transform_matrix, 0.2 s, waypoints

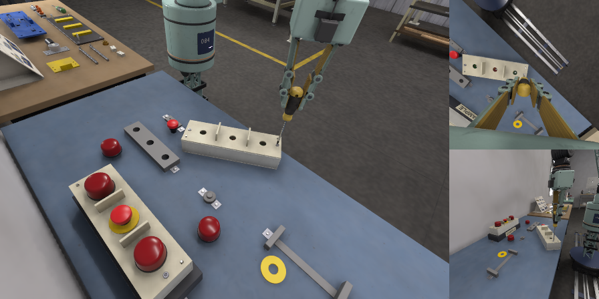R 890 -388 239, 0 0 -100, 82 57 0, 30. Base. Camera 1085 -895 569, -43 53 -74, 72 69 8
matrix: -0.569 0.822 -0.004 0.890 0.822 0.569 -0.001 -0.388 0.001 -0.004 -1.000 0.239; gripper: 0.030
base: 0.000 0.000 0.000

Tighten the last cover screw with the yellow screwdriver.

matrix: -0.817 0.577 -0.003 0.889 0.577 0.817 -0.002 -0.389 0.001 -0.004 -1.000 0.240; gripper: 0.020
